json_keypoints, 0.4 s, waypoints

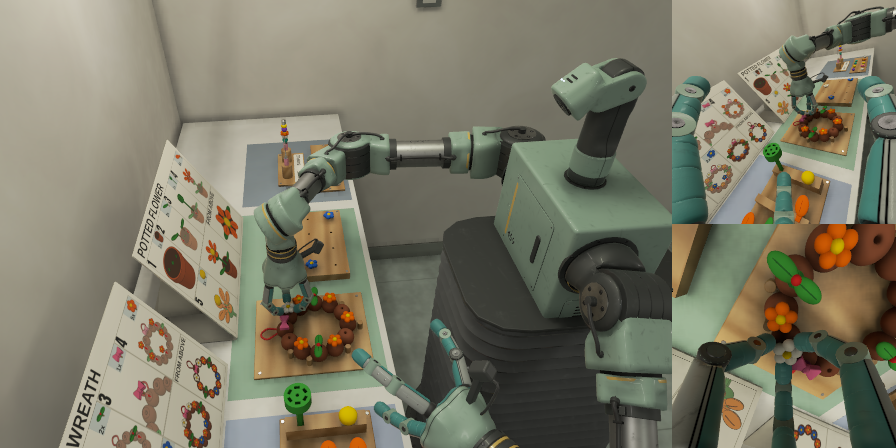R 565 -46 57, 0 0 -100, -11 99 0, 23, tips 0 -18 146, 17 10 146, -18 10 146. L 407 291 294, 52 -85 -7, -82 -52 23, 142, tips 0 82 147, 71 -41 147, -71 -41 147. Base. Camera 515 683 871, -6 -77 -63, -100 9 -1
{"right": {"points": [564.9, -46.7, 176.9, 567.6, -67.4, 56.8, 562.8, -25.1, 57.0], "thumb": [0.0, -18.1, 146.3], "index": [17.2, 9.5, 146.3], "middle": [-17.6, 9.5, 146.1]}, "left": {"points": [344.7, 393.1, 302.2, 340.0, 248.7, 312.2, 473.6, 332.8, 275.4], "thumb": [0.0, 82.0, 146.6], "index": [71.1, -41.0, 146.5], "middle": [-71.1, -41.0, 146.5]}, "base": [0.0, 0.0, 0.000]}

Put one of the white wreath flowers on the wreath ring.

{"right": {"points": [565.1, -46.8, 184.9, 567.9, -68.6, 64.8, 562.9, -24.2, 65.0], "thumb": [0.0, -19.6, 146.4], "index": [18.9, 10.2, 146.5], "middle": [-19.3, 10.4, 146.2]}, "left": {"points": [344.6, 393.1, 302.3, 339.9, 248.7, 312.2, 473.5, 332.8, 275.6]}, "base": [0.1, 0.1, 0.000]}
